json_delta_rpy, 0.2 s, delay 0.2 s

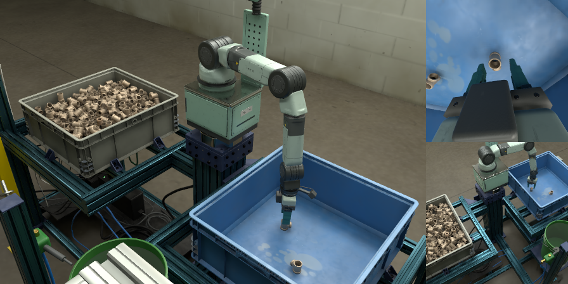R 87 419 763, -1 0 -100, -80 -60 0, 54. Camera 1166 1004 1885, -62 -56 -55, -67 74 1

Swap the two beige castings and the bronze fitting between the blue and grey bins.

{"arm": {"position": {"x": 0.1, "y": 0.3, "z": -12.6}}}
